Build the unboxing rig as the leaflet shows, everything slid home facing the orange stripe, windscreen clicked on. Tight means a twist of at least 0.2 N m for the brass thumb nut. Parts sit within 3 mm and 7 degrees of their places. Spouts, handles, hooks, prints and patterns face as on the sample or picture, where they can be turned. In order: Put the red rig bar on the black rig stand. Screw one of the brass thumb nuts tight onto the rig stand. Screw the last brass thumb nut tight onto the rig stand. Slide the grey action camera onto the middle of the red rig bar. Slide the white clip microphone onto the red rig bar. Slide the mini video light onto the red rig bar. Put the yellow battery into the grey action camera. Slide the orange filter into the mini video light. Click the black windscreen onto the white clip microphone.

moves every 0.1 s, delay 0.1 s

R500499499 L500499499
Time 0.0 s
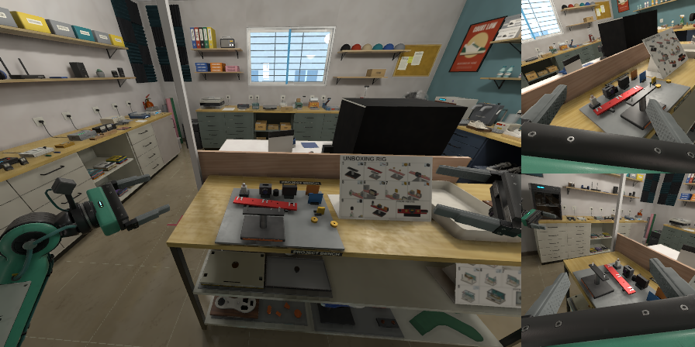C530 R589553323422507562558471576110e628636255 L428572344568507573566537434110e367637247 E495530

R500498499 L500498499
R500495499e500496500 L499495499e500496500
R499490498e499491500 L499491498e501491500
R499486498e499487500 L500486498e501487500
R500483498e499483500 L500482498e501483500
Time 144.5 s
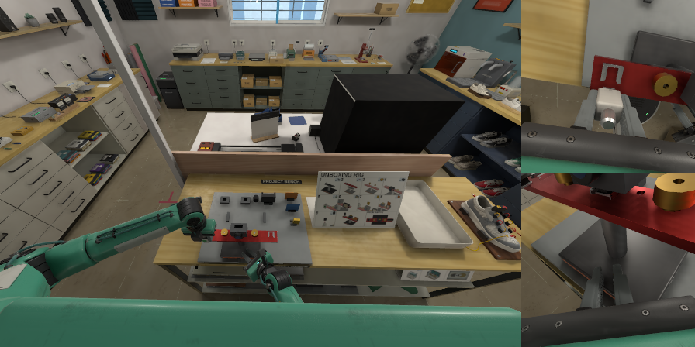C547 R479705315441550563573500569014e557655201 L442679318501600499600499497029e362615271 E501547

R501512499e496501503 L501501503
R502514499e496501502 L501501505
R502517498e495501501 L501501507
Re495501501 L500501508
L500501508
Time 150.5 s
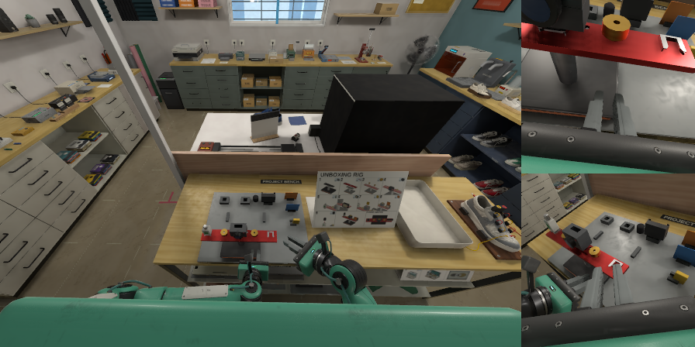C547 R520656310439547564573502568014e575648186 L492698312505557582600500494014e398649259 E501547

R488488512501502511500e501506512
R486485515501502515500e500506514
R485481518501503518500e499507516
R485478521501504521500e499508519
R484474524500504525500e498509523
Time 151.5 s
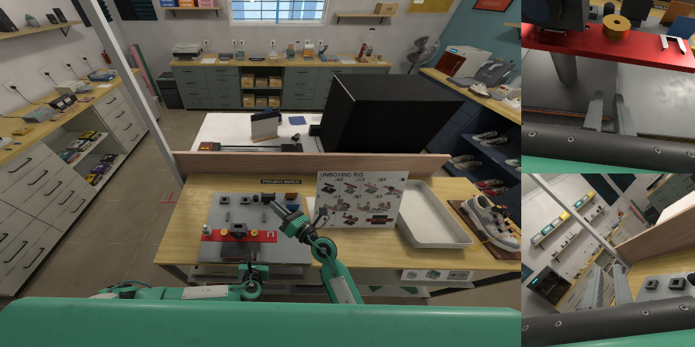C547 R506631338434490575552565555014e573656211 L492698312505557582600500494014e398649259 E501547

R505475543489507538500e497506539
R508481546487507538500e497505541
R511488548485507538500e496503543
R513496551482508538500e496500544
R512504552480508537500e496498545
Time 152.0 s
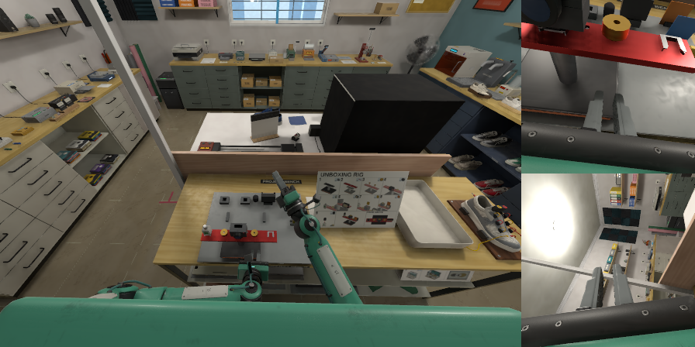C547 R511622365461472588496596528014e571658234 L492698312505557582600500494014e398649259 E501547

R510513551478508536500e497496547
R509521549475508535500e499493548
R506528547473509534500e499490548
R502534542471510532500e498487548
R498538536470510529500e498485547
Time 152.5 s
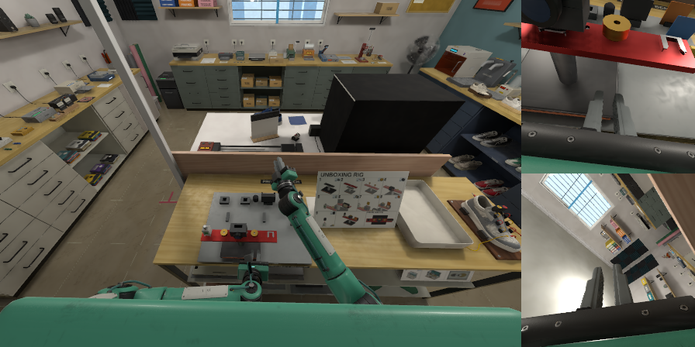C547 R515635392488501599436577491014e569654259 L492698312505557582600500494014e398648259 E501547

R495540529469510526500e498483546
R494540521469510523500e498481544
R493537512468511520500e497479541
R492534504468511517500e496478540
R491529498469510514500e497476538
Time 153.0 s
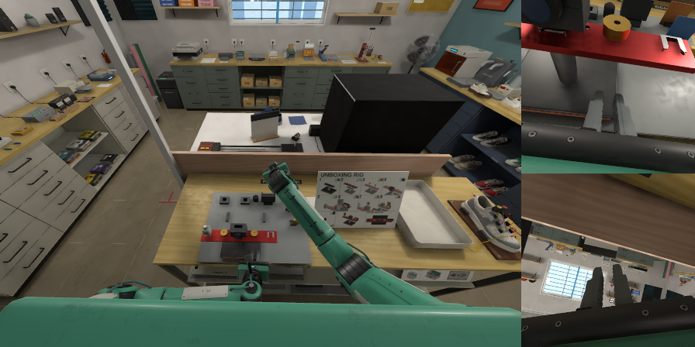C547 R511657403496554584408532476014e567644282 L492698311505557582600500494014e398648258 E501547

R491524493470510512500e496475536
R493518488471511509500e496475533
R494512484472510507500e496476530
R495506482474509505500e496476528
R497501481476508503500e496476525
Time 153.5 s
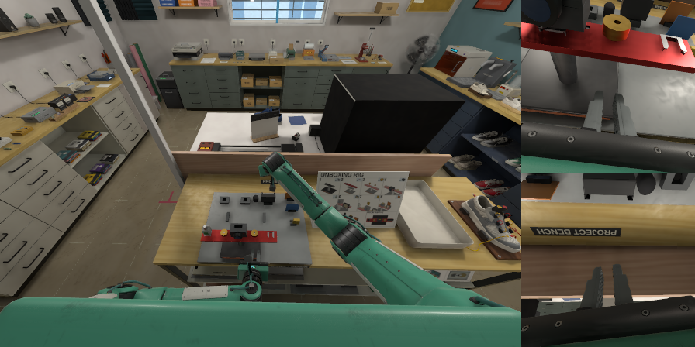C547 R507666397498589546401505486014e566631299 L492698311505557582600500494014e398648258 E501547

R499497481478508502500e496477522
R500493482480507502500e497479519
R500492483483506501500e497482516
R501491485485505500500e497484513
R501490487488504500500e497485511
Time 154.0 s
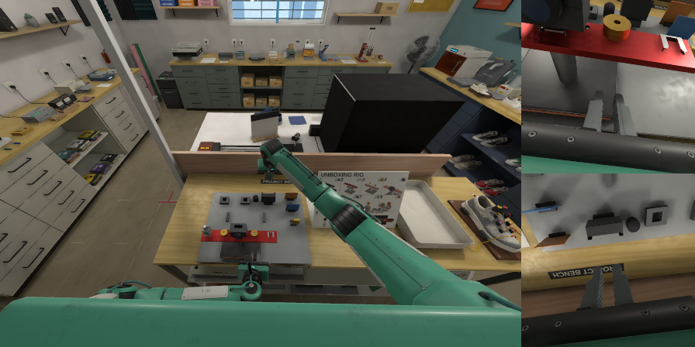C547 R507663388499599512400500498014e565621308 L492698311505557582600500494014e398648258 E501547

R501491489490503500500e497487509
R502493492493502500500e497491507
R501495495496501500500e497494505
Re498496504
R500499498499500500500
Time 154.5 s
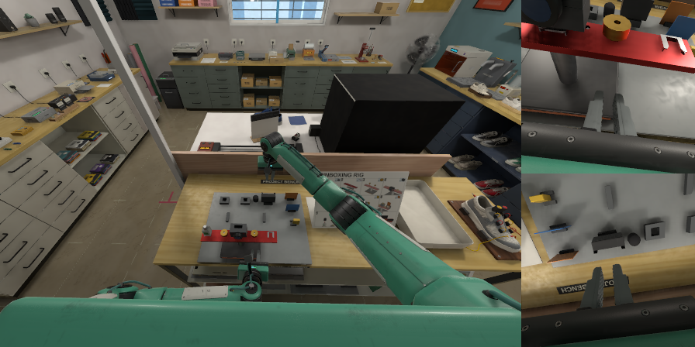C547 R507660385500600501400500502014e564617311 L492698311505557582600500494014e398649258 E501547

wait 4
R500499498
hold
hold
R501504498500500499540
R501510498500500499540
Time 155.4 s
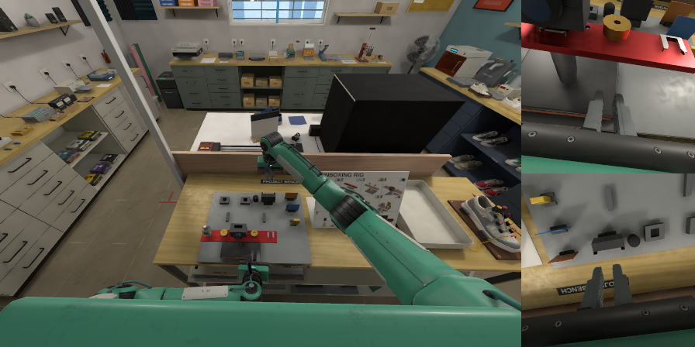C547 R507661384500600500400500502014e564617311 L492698311505557582600500494014e398649258 E501547

R500520499500500500540
R500530499500500501540
R501539499500500500529
R501542499501500500500
R500540498
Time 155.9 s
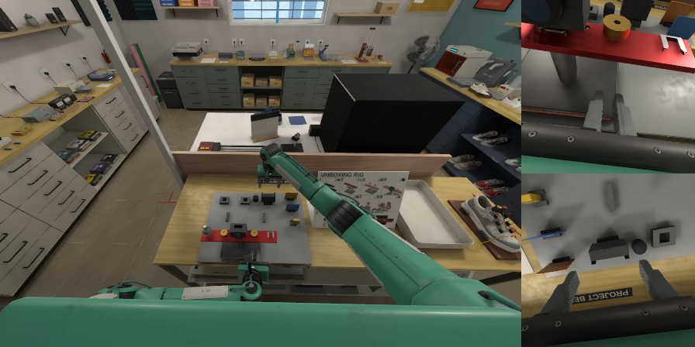C547 R507679384500600500400500502083e561622308 L492698311505557582600500494014e398648258 E501547

R500533499
R500523499
R501514498
R501506499
hold
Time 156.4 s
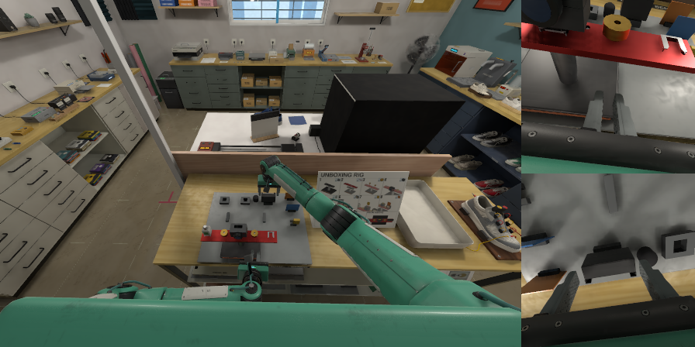C547 R507691384500600500400500501083e558624306 L492698311505557582600500494014e399648258 E501547

hold
hold
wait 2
R500503499
R500508499
R500514498
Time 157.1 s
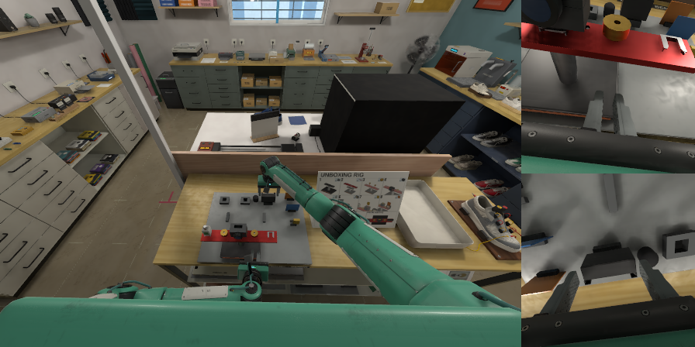C547 R507693384500600500400500501083e557623306 L492698311505557582600500494014e398648258 E501547

R500519499
R500518499
R501514499
R501510499
R501507499
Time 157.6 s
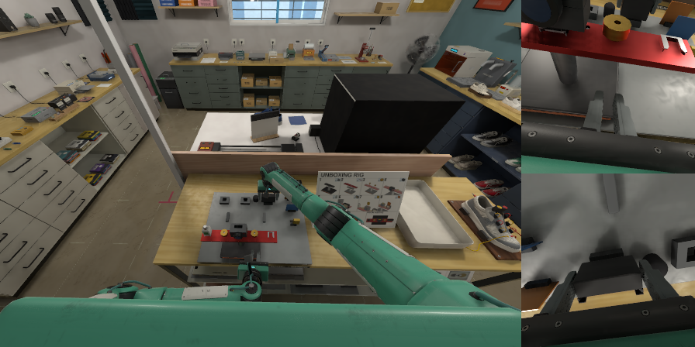C547 R507702384500600500400500501083e552624306 L492698311505557582600500494014e399648258 E501547

R500503499
hold
hold
R501498498500500500460
R501499498500500500460
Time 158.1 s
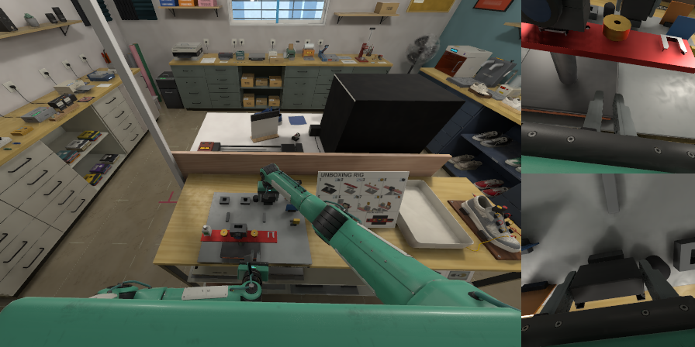C547 R507703384500600500400500501082e552623306 L492698311505557582600500494014e399648258 E501547

R501499499500501500460
R501499499500500500490
R501498499500500500490
R500493498500500500490
R500487498
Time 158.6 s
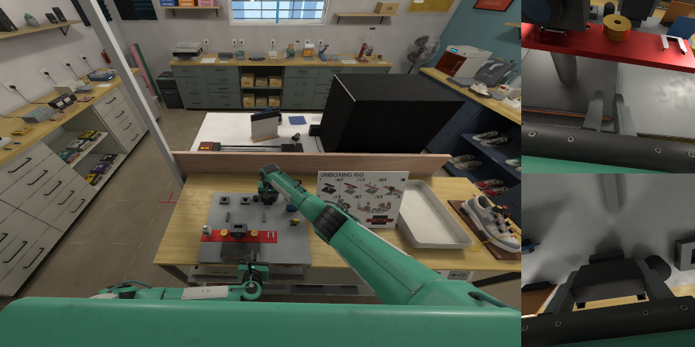C547 R507702384500600500400501502077e552623306 L492698311505557582600500494014e399648258 E501547

R501483496500497500500 L501499499
R501482493500493500500
R500486490500488500500e514502499
R501489487500484500500e516502498
R501490485500483501500
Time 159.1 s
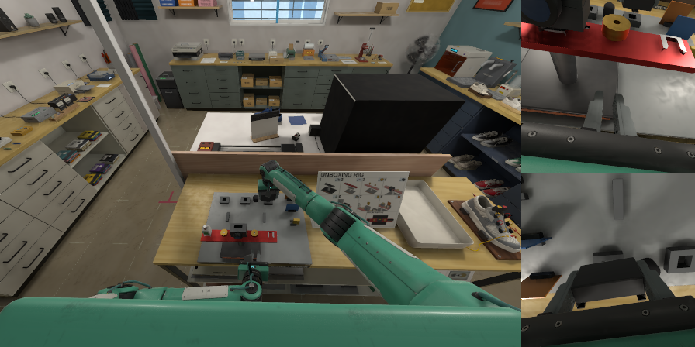C547 R507695381501600500401501485077e560625304 L492698311505557582600500494014e399648258 E501547

R500490484500482501500
R500491485499482500500
R500490485499482500500
R501491485500482500500
R500491485500482500500
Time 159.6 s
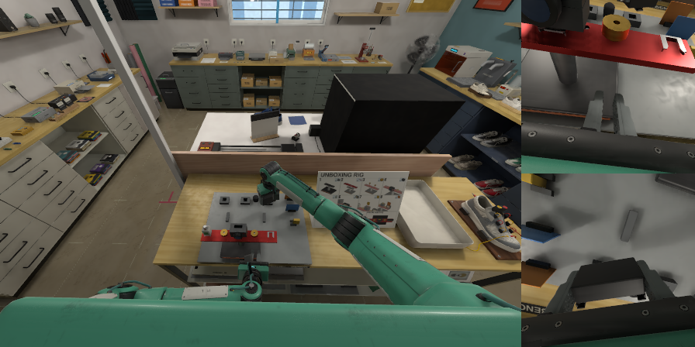C547 R507690373500600500412500452077e568628302 L492698311505557582600500494014e399649258 E501547

R501490485500482500500
R500490485500482500500
R501490485500482500500
R500490486500482500500
R500491486500482500500
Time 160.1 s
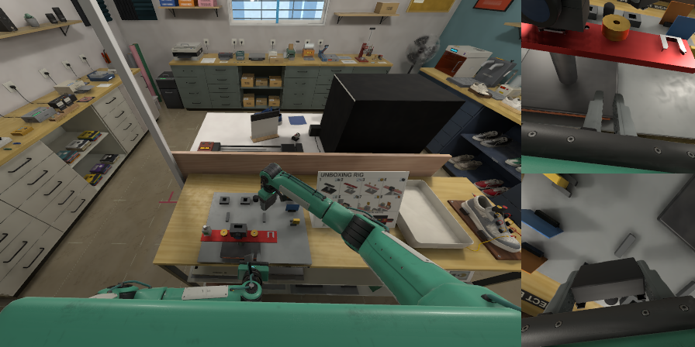C547 R507685365500600501434501425077e575628301 L492698311505557582600500494014e399649258 E501547

R500490485499483500500
R500490485499483500500
R500490486500482500500
R500490485500482500500
R501491485500482500500
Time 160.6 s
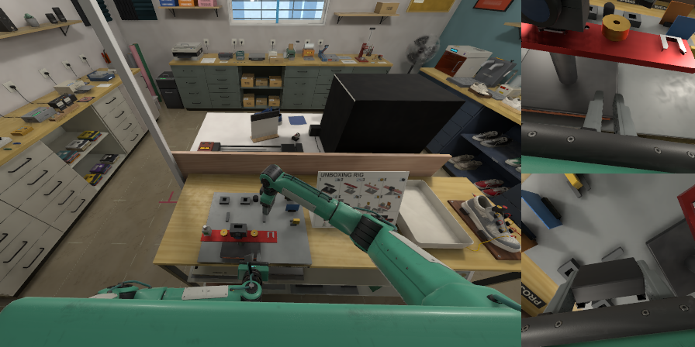C547 R507680358500600500464500407077e581626300 L492698311505557582600500494014e399649258 E501547

R501491485500482501500e511493503
R500490485500482500500
R500490486500482500500
R500490486499482500500
R501490485499483500500
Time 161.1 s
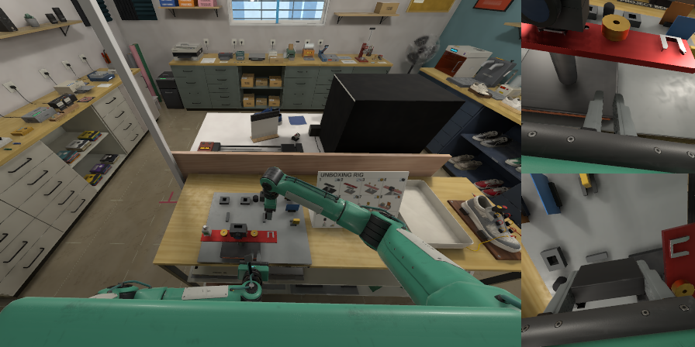C547 R507676350500600500498500400077e587623301 L492698311505557582600500494014e399649258 E501547

R500491485500482500500
R500491485500482500500
R500490485500482500500
R500491486500482500500
R500492486500483500500
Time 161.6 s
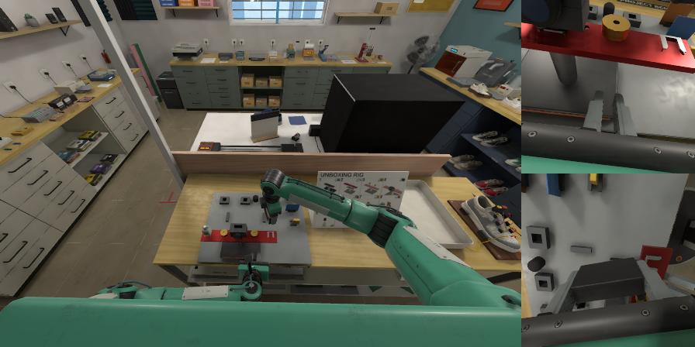C547 R507671343500600501532500405077e591621302 L492698311505557582600500494014e398649259 E501547

R500494485499482500500
R500496485499482501500
R500498486500482501500
R500499485500482500500
R501498485500483500500
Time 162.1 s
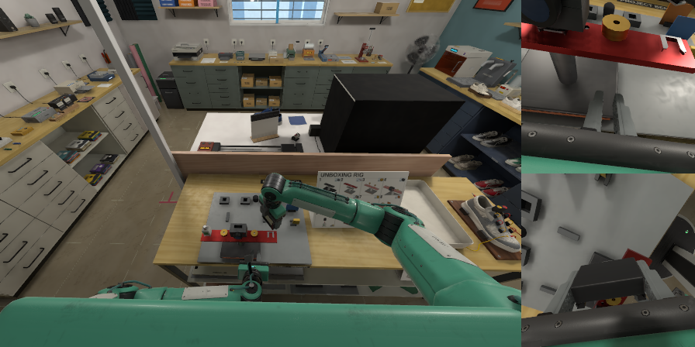C547 R507670335500600500563500422077e594618302 L492698311505557582600500494014e398649259 E501547

R500498485500482500500
R500499485500482500500
R500499485500483500500
R500499485500482500500
R500499486500482500500
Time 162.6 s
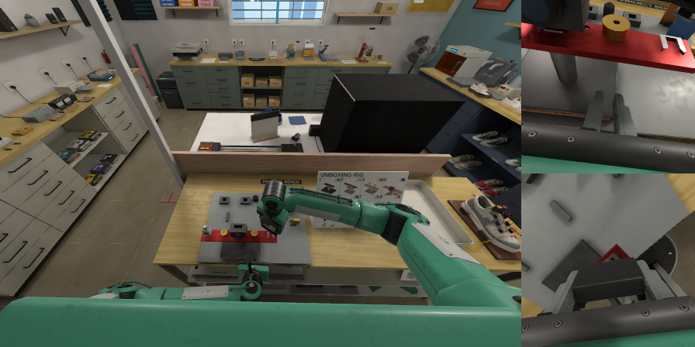C547 R507670327500600500586500448077e597616302 L492698311505557582600500494014e398649259 E501547

R500499486500482500500
R500500486499482500500
R500502485499482501500
R500505485500483501500
R500507486500484500500
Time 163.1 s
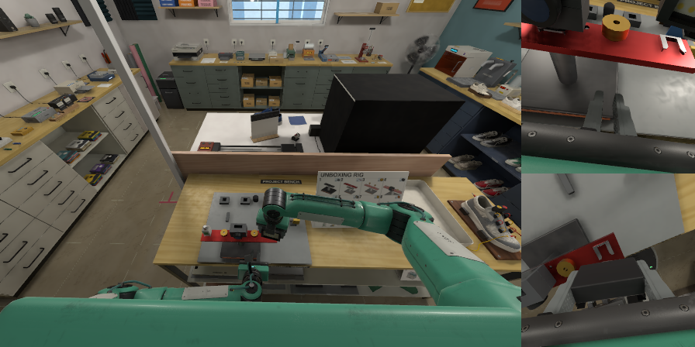C547 R507671320499600500598500480077e599615303 L492698311505557582600500494014e399649259 E501547

R500507488500486500500
R500506491500490500500
R500504494500494500500
R500501497500497500500
hold
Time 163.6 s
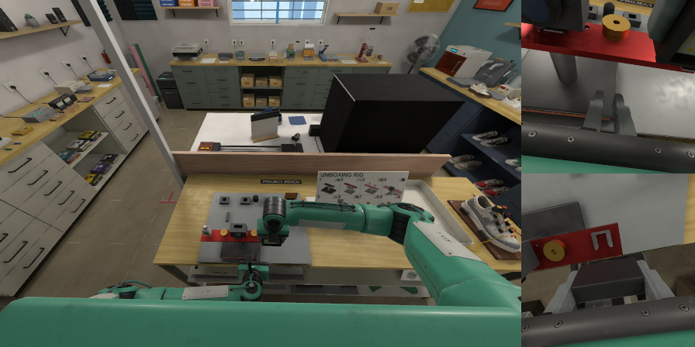C547 R507674316500600500600500497077e599615303 L492698311505557582600500494014e398649259 E501547

hold
R500500500 L500503504
R499503502501499500500 L500508510
R499506504 L501511514
R499507505501499500500 L501513515500501500500
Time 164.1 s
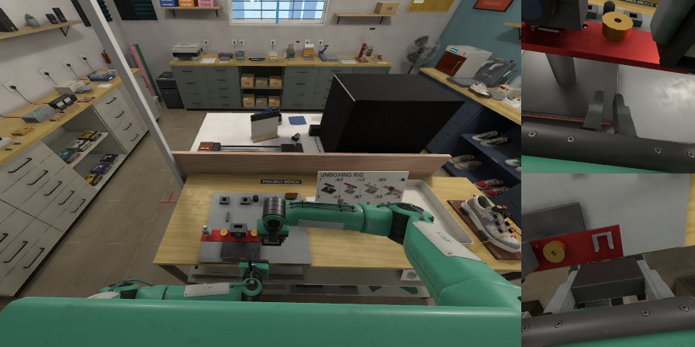C547 R507676318500600500600500498077e599615303 L492701316505557582600500494014e400649260 E501547

R499505504 L501512510
R499503502501500501500 L500510503
R500502502 L500510500
R500502503 L500511500
R500502505 L498514499
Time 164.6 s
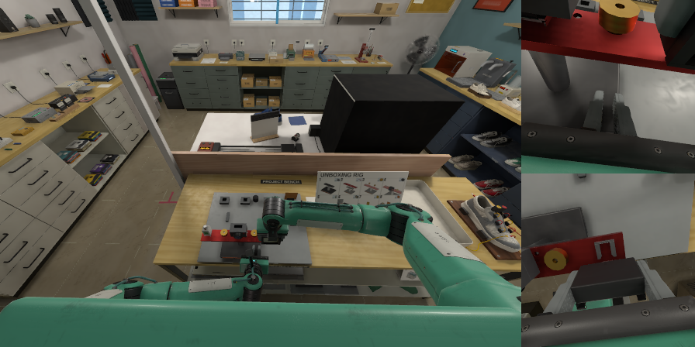C547 R506678321499600501600501499077e598615304 L493706320506556583600499493014e401649262 E501547

R500502507 L497516499
R501502508
R501502509
R501502509
R500501510
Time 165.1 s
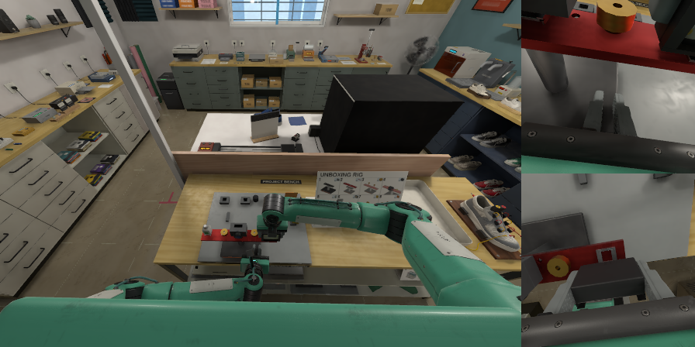C547 R507678324499600501600501499077e598615305 L493706321506554584600499493014e402649263 E501547

R501501512
R500501513
R500501512
R500501511
R500501509
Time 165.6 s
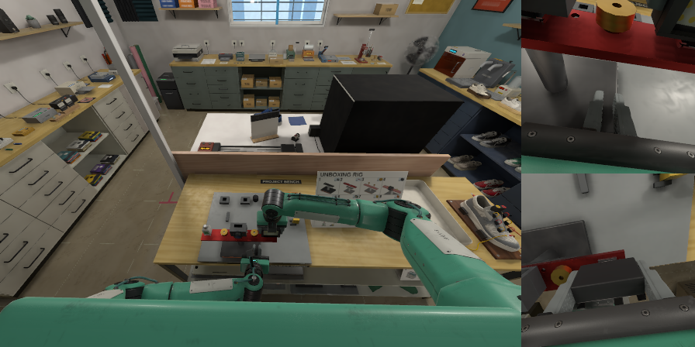C547 R507677328500600500600500499077e597614306 L493706321506554584600499493014e402649263 E501547

R500501509
hold
R500501509
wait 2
R500500504
R500499499
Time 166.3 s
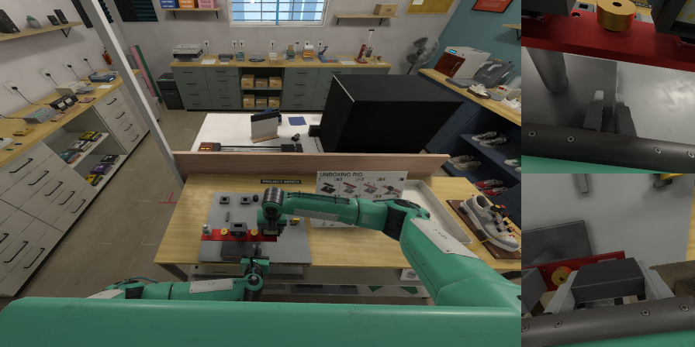C547 R507677329499600499600500499077e597614307 L493706321506554584600499493014e402649263 E501547

R500498499
R500499499500500500510 L496515498
L498508496
R500498499 L500501495
R500493499 L500496494e499499503
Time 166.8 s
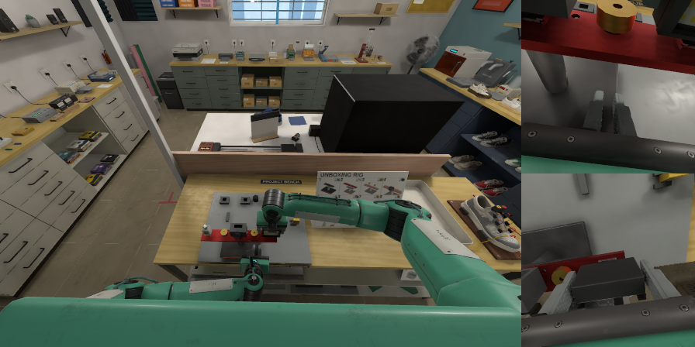C547 R507677327499600501600501499087e598614305 L493705319506555583600500493014e402649262 E501547

R500486499 L499491490e497498502
R500477498 L498483483
R501472498501500500500 L494479477499501500500
R506473502505500500500 L483478479499504501500
R512478506509500499465 L470479483499508501500
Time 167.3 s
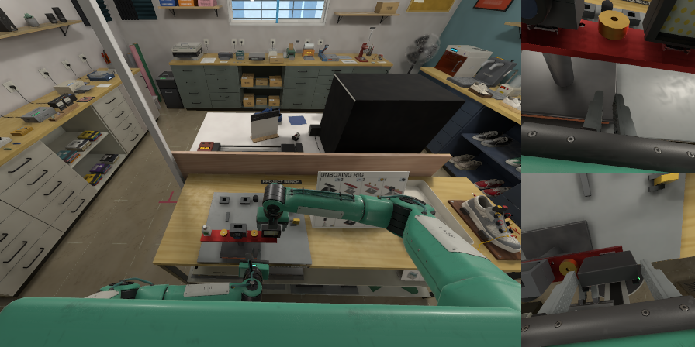C547 R507666327499600503600501499087e600609306 L491697311507558581600500492014e394647259 E501547

R518483512513500499500 L463479484498510500500
R523486515516500499500 L461478484498511500500
R526489515518501500500 L460477483498511501500
R526492515518501500500 L461477482498511501500
R526496515517501499500 L461478483498511501500
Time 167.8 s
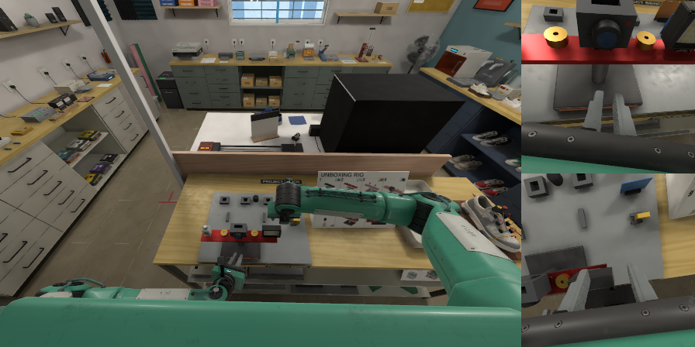C547 R519658334500595530600501498052e613603302 L470685302522561576596500472014e366627256 E501547

R525500515517500499500 L462479483498510501500
R525510515518500499500 L466481485498509501500
R524520514517500500500 L472484488499508500500
R521533511514500500500 L481489491499506500500
R518542509512501500500 L489493494
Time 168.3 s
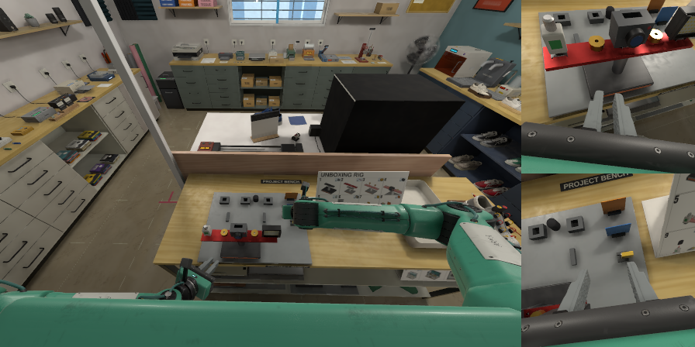C547 R533664343501581559600500498052e623605292 L452675295534564569590500456014e347604250 E501547

R515546508511501500500 L495497497500501500500
R514546507510500500500
R512542506509500500500
R510535504507500500500
R507524503505500500500
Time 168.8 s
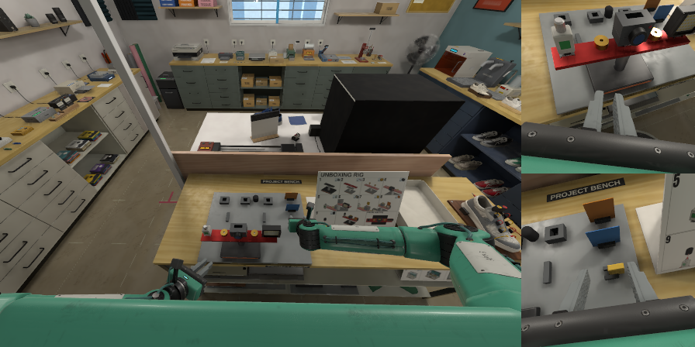C547 R540688348502569573600500497052e622615284 L450674294535564568589500454014e346602249 E501547

R505515501503500500500
hold
R501501499
hold
hold
R500504503
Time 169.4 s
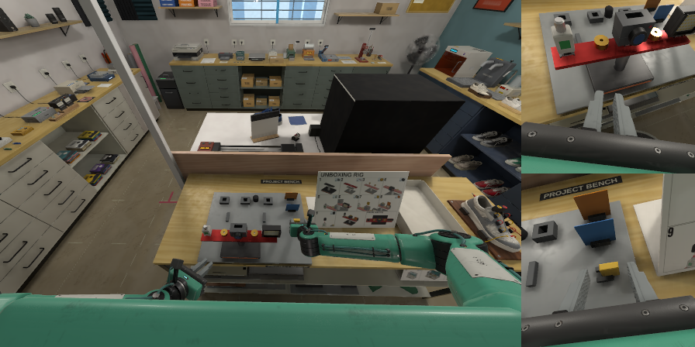C547 R542694349502566575600500497052e621617283 L450674294535564568589500454014e346602249 E501547

R500510508501501500500e492502506
R500514511e490504507
R500515512
R501513510
R500509507
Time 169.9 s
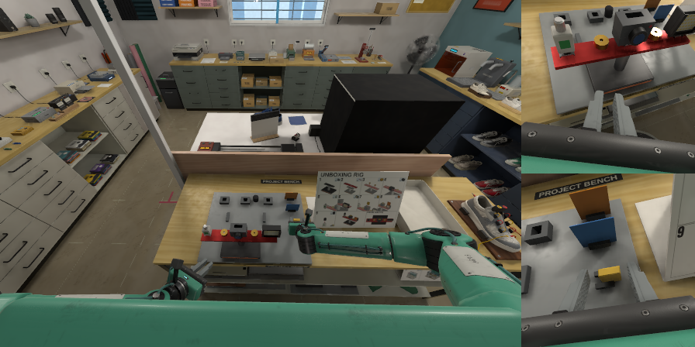C547 R542700354503565576600500496052e617619285 L450674294535564568589500454014e346602249 E501547

hold
hold
R501499499500500500460
R501500499500500500460
R501500499500500500460
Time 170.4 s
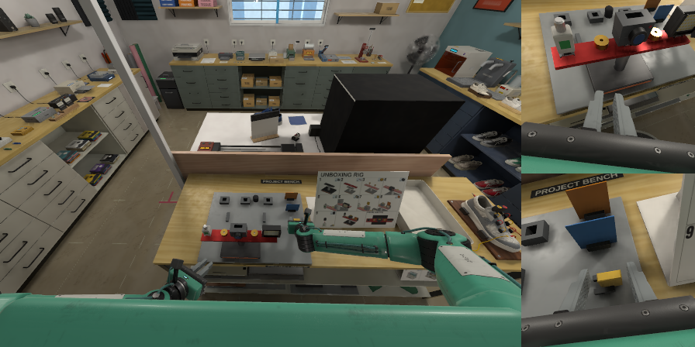C547 R542702355503565576600500496032e616620286 L450674294535564568589500454014e346602249 E501547

hold
R500499499
R500494499
R500487499
R501480499
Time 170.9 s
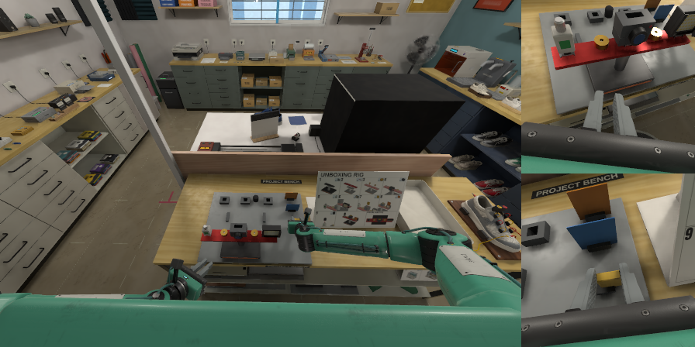C547 R542699355503565576600500496031e617619286 L450674294535564568589500454014e346602249 E501547

R500474499
R498464499
R497457497
R493452496
R489452494
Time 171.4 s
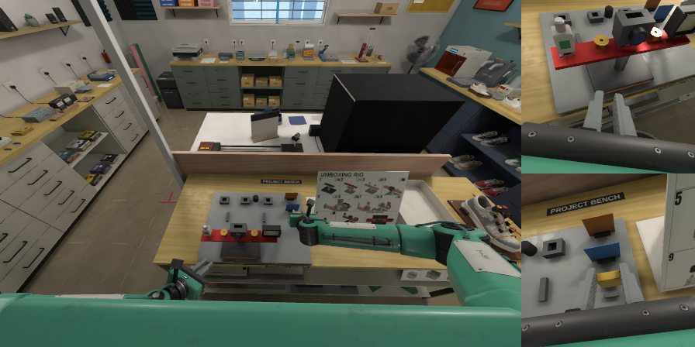C547 R540679354503565576600500496031e622611288 L450674294535564568589500454014e346602249 E501547

R480456490e495490514
R471463486 Le501499505
R463471483
R459477481500499500500
R458480480
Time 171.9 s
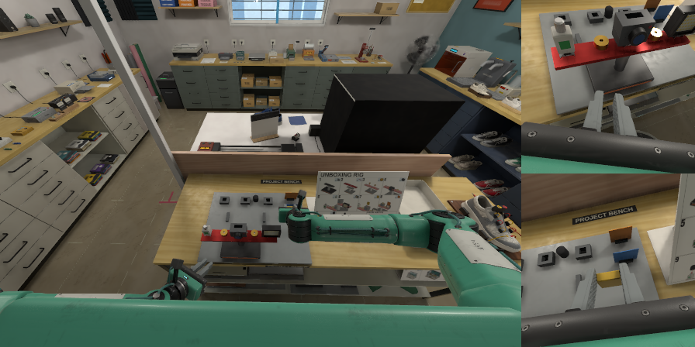C547 R523660347502565576600500497031e614611296 L450674294535564568589500454014e346601250 E501547

R458480480
R457482479
R456485478
R456488478499499500500
R456491479
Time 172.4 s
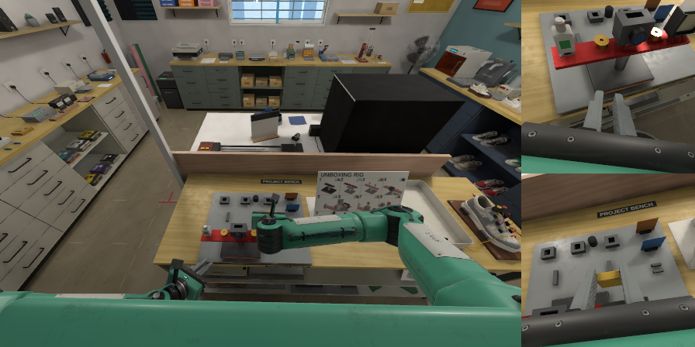C547 R499652335502566575600500497031e590619304 L450674294535564568589500454014e346601250 E501547

R455495479
R455499478
R462504480
R469508484500499500500
R482510490
